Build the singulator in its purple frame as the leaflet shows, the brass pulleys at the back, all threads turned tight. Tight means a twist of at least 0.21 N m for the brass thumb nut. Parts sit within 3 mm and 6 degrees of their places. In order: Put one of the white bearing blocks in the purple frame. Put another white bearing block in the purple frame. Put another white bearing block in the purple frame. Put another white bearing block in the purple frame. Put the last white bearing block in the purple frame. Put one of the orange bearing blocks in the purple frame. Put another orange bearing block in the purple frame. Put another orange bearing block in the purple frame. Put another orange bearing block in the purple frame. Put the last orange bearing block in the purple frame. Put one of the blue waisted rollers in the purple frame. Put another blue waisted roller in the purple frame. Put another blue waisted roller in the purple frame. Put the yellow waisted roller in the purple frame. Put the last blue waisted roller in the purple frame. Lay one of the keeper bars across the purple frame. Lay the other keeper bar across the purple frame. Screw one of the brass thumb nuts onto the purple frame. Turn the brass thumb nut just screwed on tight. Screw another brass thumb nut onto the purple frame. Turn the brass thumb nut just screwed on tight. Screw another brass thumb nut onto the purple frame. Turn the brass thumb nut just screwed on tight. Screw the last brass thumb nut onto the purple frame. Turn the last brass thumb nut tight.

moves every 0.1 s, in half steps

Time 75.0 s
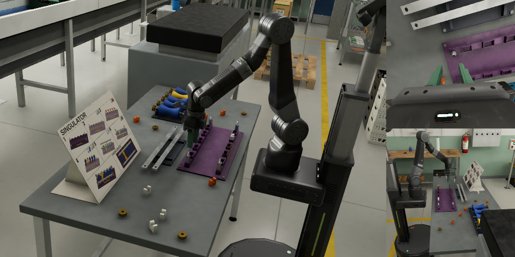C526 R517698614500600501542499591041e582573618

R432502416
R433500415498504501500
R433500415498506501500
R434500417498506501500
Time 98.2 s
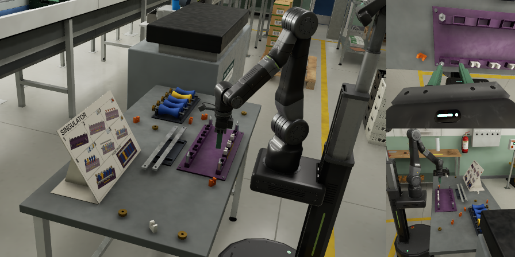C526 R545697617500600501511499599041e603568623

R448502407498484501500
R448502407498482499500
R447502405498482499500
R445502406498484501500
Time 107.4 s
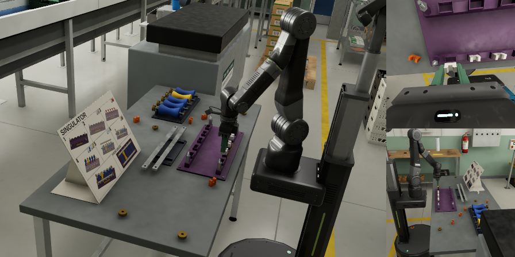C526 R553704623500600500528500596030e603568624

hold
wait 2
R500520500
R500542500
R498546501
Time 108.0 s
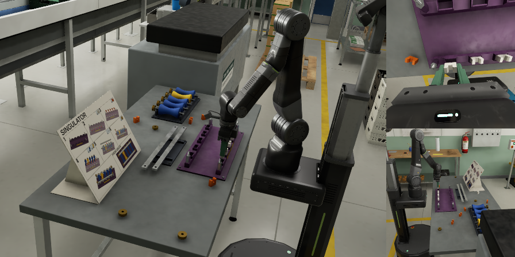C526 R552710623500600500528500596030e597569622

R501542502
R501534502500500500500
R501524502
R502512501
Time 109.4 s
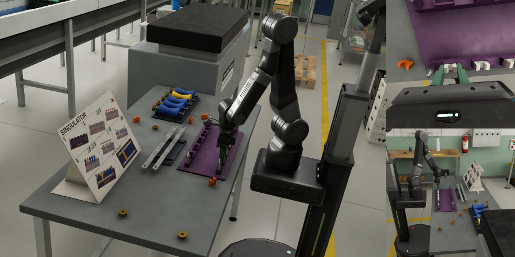C526 R552717623500600500528500596030e586572618

hold
hold
hold
hold
R502492499
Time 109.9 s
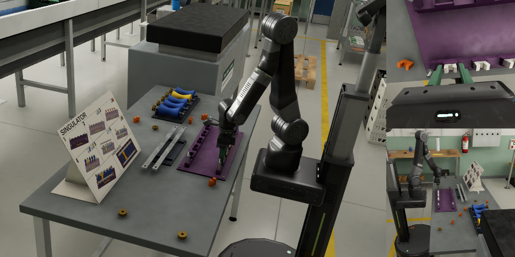C526 R552717623500600500528500596041e586572618

R502478499
R500458500
R501434502
R501424502
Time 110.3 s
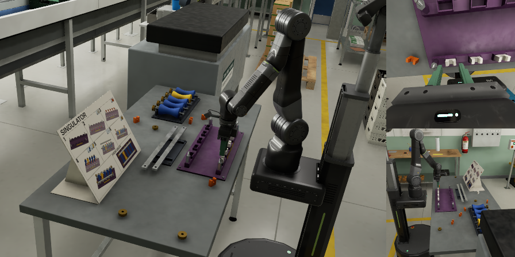C526 R552708623500600500528500596041e598568622

R502438501
R500460500
hold
hold
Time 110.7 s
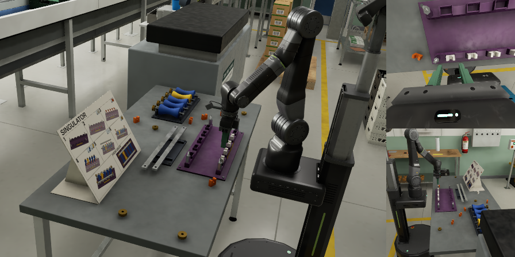C526 R552698623500600500528500596041e610567626

R500500500
hold
B500498500
B500489500
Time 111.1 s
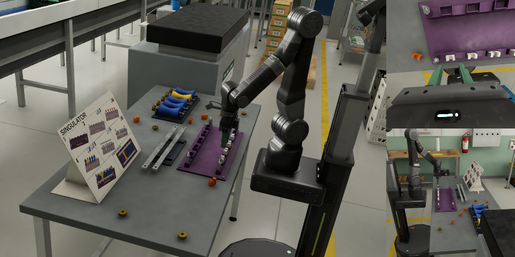C526 R553698623500600500528500596041e610567627

B501476500
B502463500
B502453500
B502445500
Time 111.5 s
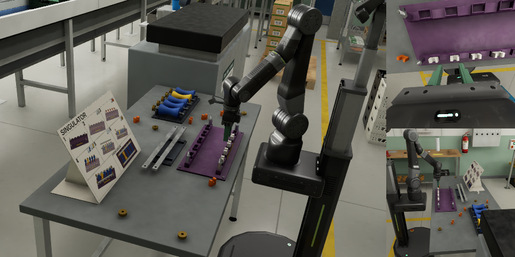C526 R556698638500600500528500596041e614567641

B503441500
B503441499
B502445499
B502452500
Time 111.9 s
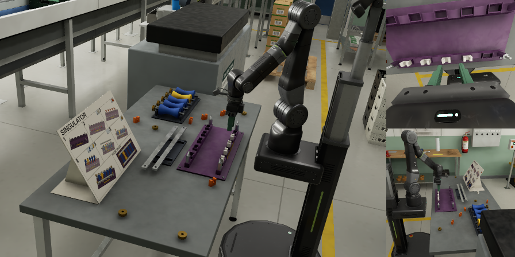C526 R563698666500600500528500596041e619567666

B502462500
B501474500
B500487500
hold
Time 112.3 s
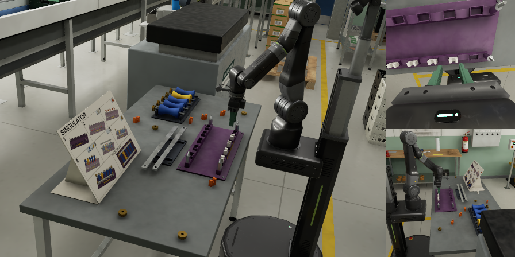C526 R565698675500600500528500596041e622567678

hold
hold
hold
R482500501500494500500
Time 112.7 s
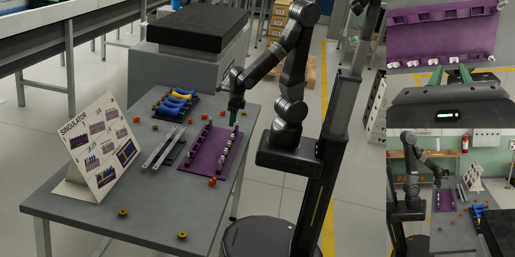C526 R565698675500600500528500596041e622567678

R456500498501486502486
R430500496501476502500
R413500496501468502500
R405500497501464502500
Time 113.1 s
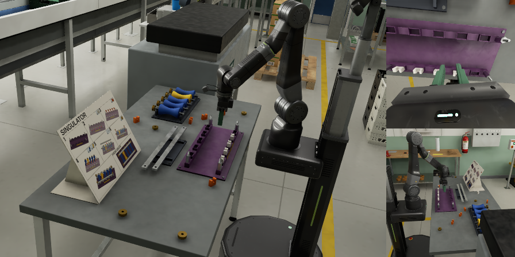C526 R548698674499600500508500600026e611568675

R403500495499464504500
R405498495499464504500
R405498497501464504500
R405500497501464504500
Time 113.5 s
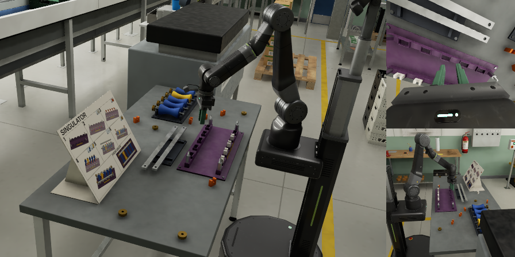C526 R526698673497600499479500598027e595573672

R405500495499462504500
R405498495499462502500
R405498495499464502500
R405500495499464504500
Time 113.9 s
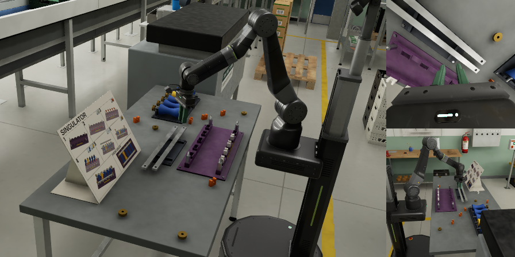C526 R505698671496600497452500588027e580579671

R405498495497464505500
R405498497497464503500
R407498496499464502500
R407498494499464504500
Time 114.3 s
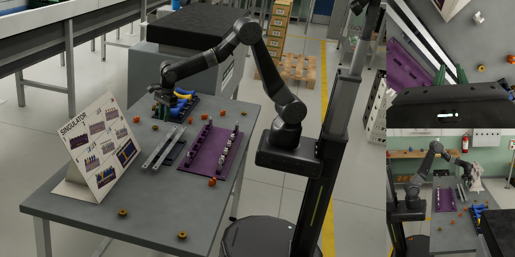C526 R483698670495600495429500571027e566589670

R407498494497464505500
R407498496497464503500
R407500494499464502500
R407502494499462502500
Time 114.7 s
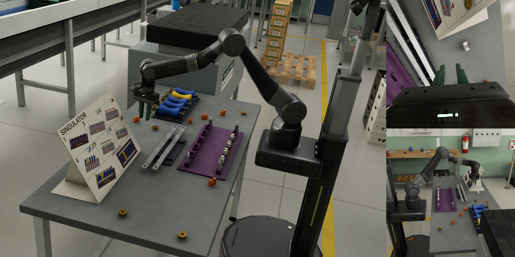C526 R461698668496600492412500548027e552602669

R411510495497462503500
R430538498497464503500
R451562498497468503500
R475560499496474501500
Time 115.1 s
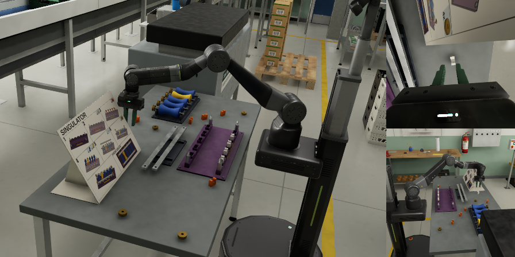C526 R447708667498599489403500523027e538620669

R492546500498482501500
R502524499
hold
R502498501501500502500
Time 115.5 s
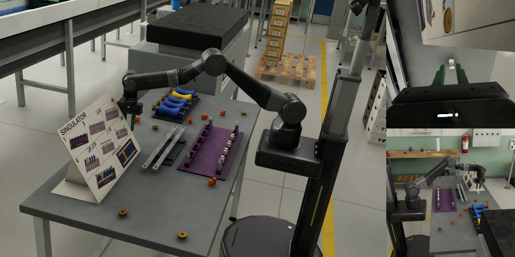C526 R447713667498599488402500518027e536624669

hold
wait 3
R502496501
R504494501
hold
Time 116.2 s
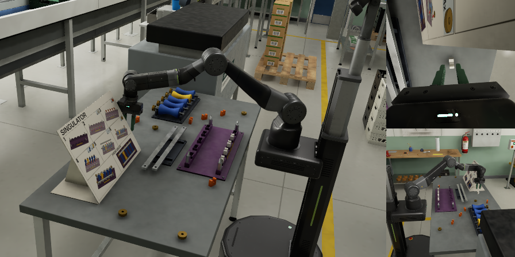C526 R447713667498599488402500518027e536624669

hold
hold
R501512504
R501526504
R501538504
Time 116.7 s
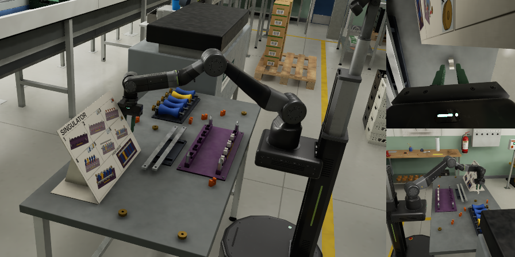C526 R447716668498599488402500518027e535625669

R501540502
R502532501
R502522501
hold
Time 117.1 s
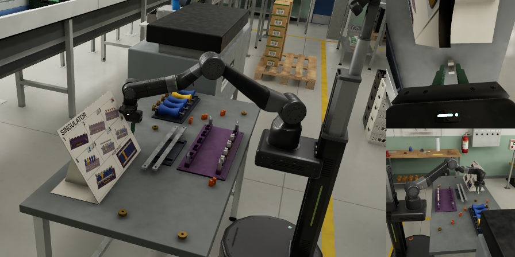C526 R446723668498599488402500518027e534629669

R502502501
R502498501500500500474
hold
hold
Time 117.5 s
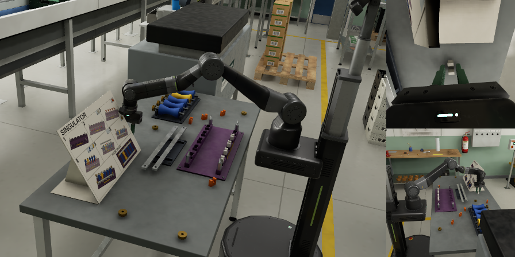C526 R446724668498599488402500518019e533629669

hold
hold
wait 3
R502478501
R502452501
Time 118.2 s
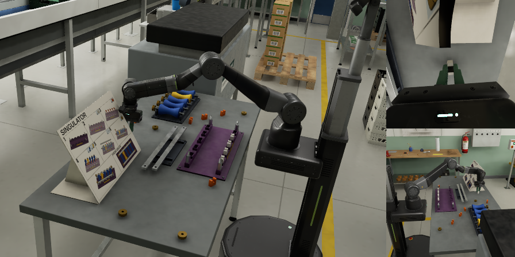C526 R446721668498599488402500518013e534628669

R504424501
R511408503
R536410508500502500500
R565426514
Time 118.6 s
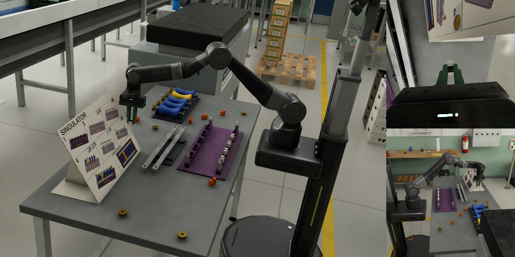C526 R452703669497599488402500519014e540617670

R589452520500502500500
R600476522
R605492523499502498500
R605496523499504498500
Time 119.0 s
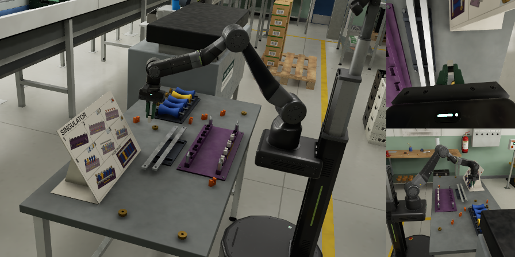C526 R473698674497599488402500520014e555598673

R607498523
R607498523
R605498523500502500500
R605498523
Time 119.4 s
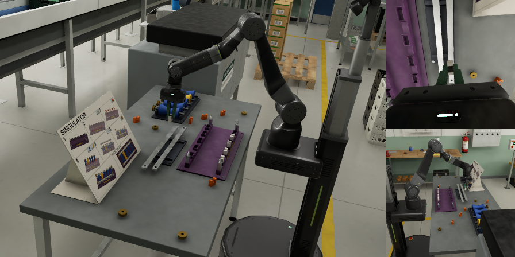C526 R497698679497599488402499522014e570585676

R607498523499502498500
R607498523
R605498523502502499500
R605498523502504499500
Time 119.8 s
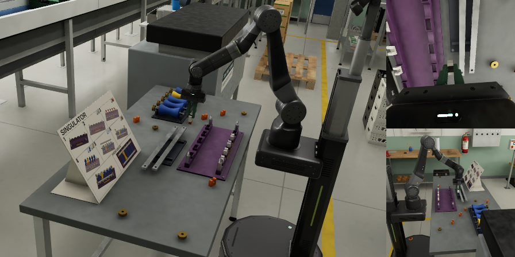C526 R517698683497599488403499523014e586576678

R607500523
R607500523499502498500
R605498523
R604498521500502500500
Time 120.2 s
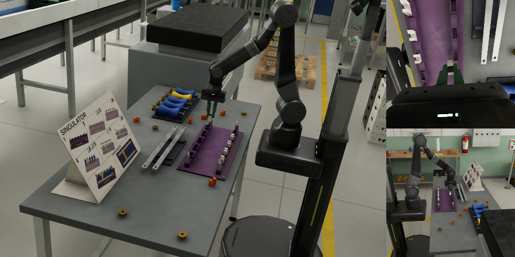C526 R543698689497599488403500525014e602570680

R606500521
R604500521499502498500
R602506522499502498500
R596514520502502499500
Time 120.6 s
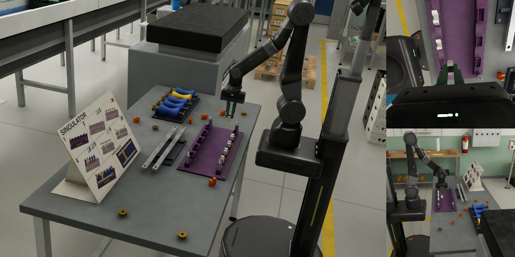C526 R566699694496599488404500527014e619567682

R567524514502502499500
R536528508
R514518504
R504506501
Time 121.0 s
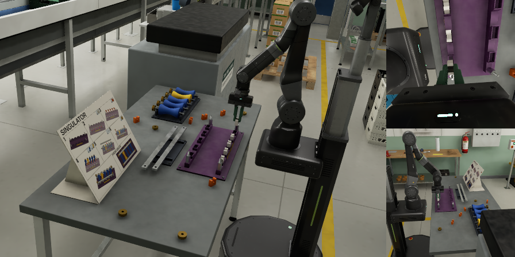C526 R574703695497599488404500528014e621567682

hold
hold
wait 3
R498502499
hold
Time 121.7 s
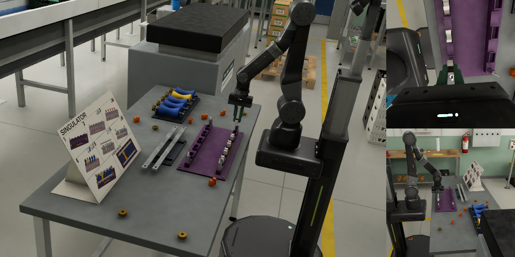C526 R573704695497599488404500528014e621567682

hold
hold
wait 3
R500520500
R500540500
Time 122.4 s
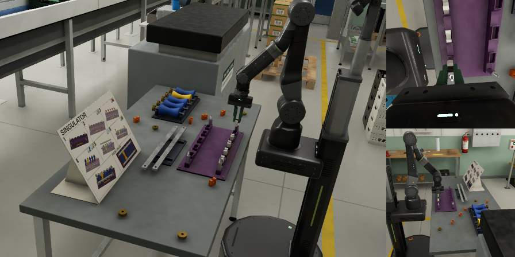C526 R573705695496599488404500528014e618567682

R498544501
R501540502
R501532502
R500524500
